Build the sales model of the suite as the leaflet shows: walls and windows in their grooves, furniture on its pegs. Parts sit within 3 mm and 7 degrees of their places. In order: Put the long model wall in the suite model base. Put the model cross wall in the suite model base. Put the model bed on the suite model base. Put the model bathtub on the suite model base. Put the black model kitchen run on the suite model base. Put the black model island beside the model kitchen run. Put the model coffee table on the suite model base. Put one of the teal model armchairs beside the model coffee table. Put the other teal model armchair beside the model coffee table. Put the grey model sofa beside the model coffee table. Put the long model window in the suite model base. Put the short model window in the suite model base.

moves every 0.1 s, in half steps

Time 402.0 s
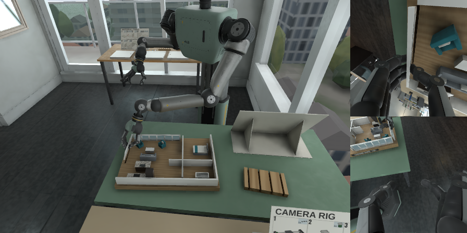C537 R434660568485571431402501522056t500463645i523598633m500536647r477600632e506619655 L434690447461583460592538489000t500508643i523495646m500495645r477495646e548638478

L506506489
L506506497
L503508500
L503508500
L506504503500502500500
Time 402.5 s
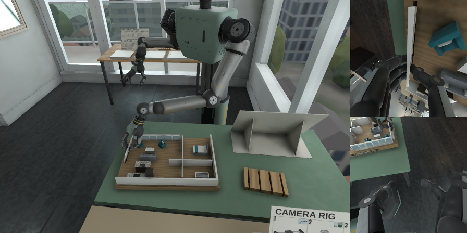C537 R434660568485571431402501522056t500463645i523598633m500536647r477600632e506619655 L434692446457582463590542488000t500508643i523495646m500495645r477495646e550639478

L508502503500504500500
L510502505
L507500507499502496500
L500500508499500487500
L494500511500500479500i500517491
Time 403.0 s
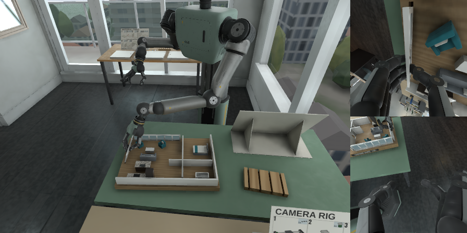C537 R434660568485571431402501522056t500463645i523598633m500536647r477600632e506619655 L435693446459584463591539487000t500508643i523494646m500495646r477495646e549639478

L488500511499498472500
L487500509499496469500
L490502504503496473500
L494502500505496479500
L501504499506496489500
